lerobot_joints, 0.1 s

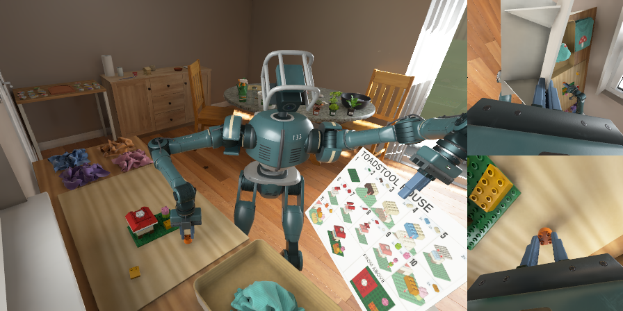R joints 71 71 -79 110 -98 86 25, 409 -342 50, -1 0 -100, -24 97 0, 25. L joints 131 39 -112 52 138 -98 34, 542 279 430, 13 -48 -87, 24 -83 50, 3. Torso joints 307. Base. Camera 1103 -117 828, -86 -7 -50, -10 99 3
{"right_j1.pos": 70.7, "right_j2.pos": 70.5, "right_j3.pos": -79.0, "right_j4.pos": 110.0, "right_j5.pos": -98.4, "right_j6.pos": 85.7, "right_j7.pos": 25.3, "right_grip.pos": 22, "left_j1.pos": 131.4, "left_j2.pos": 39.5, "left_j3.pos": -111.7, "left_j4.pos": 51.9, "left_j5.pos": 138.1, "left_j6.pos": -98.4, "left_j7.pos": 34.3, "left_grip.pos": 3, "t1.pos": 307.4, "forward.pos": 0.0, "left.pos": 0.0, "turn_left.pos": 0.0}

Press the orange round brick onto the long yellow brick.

{"right_j1.pos": 72.9, "right_j2.pos": 74.7, "right_j3.pos": -76.9, "right_j4.pos": 112.3, "right_j5.pos": -95.4, "right_j6.pos": 88.7, "right_j7.pos": 18.7, "right_grip.pos": 12, "left_j1.pos": 131.5, "left_j2.pos": 39.6, "left_j3.pos": -111.6, "left_j4.pos": 52.1, "left_j5.pos": 138.3, "left_j6.pos": -98.4, "left_j7.pos": 34.4, "left_grip.pos": 0, "t1.pos": 307.5, "forward.pos": 0.0, "left.pos": 0.0, "turn_left.pos": 0.0}
